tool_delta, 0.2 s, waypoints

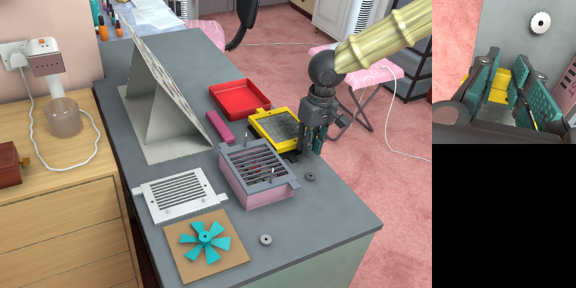R 261 653 754, 0 100 -1, -92 -1 -40, 21. Base. Camera 705, 1 65 76, 100 -2 0

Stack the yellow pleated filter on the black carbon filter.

R500500518501499500514 B499500500
